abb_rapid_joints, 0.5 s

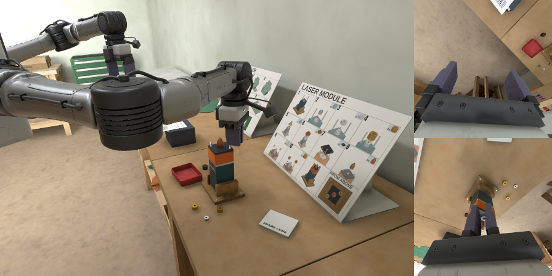R joints 71 85 -73 94 88 -89 -96, 430 -583 190, 0 0 -100, -97 -26 0, 12. L joints 103 6 -85 94 103 -96 89, 442 -80 331, 0 0 -100, 0 -100 0, 94. Torso joints 361. Base. Camera -128 -963 495, 69 60 -40, 63 -77 -6
T_ROB_R: MoveAbsJ [71.5,84.8,-72.5,94.2,88.3,-89.4,-95.6], vmax, fine, tool0;
T_ROB_R: g_MoveTo 12.1;
T_ROB_L: MoveAbsJ [102.7,6.0,-84.7,93.9,103.1,-95.6,89.2], vmax, fine, tool0;
T_ROB_L: g_MoveTo 94.0;
Set_torso [361.3];
Set_base [0.0,0.0,0.0];

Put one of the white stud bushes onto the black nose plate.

T_ROB_R: MoveAbsJ [71.4,82.3,-72.2,93.4,87.6,-89.7,-94.0], vmax, fine, tool0;
T_ROB_R: g_MoveTo 8.2;
Set_base [0.1,0.0,0.0];
